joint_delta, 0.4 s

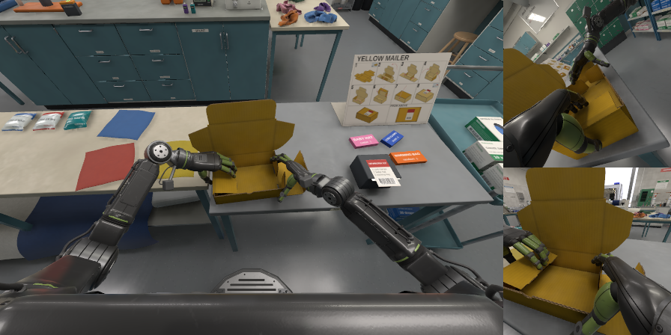R joints 11 38 -35 109 41 -33 42, 453 -83 862, 7 65 -76, 98 10 18, 96, tips 14 -30 112, 21 122 113, 7 124 113, -14 123 111, -29 119 91. L joints 23 27 -22 91 79 -73 -61, 460 110 859, 6 -29 -96, -18 94 -29, 74, tips 15 -6 125, 21 -94 126, 4 -97 125, -12 -93 121, -28 -95 107. Torso joints 470. Base. Head 0 54. Camera 95 0 1429, 59 0 -81, 0 -100 0

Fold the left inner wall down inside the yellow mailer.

R503500498498505499499500t501509505i500491505m498495503r502490507l501492507 L508500484501474496517494t500498500i500504500m500502500r500503500l500504501 B500500500
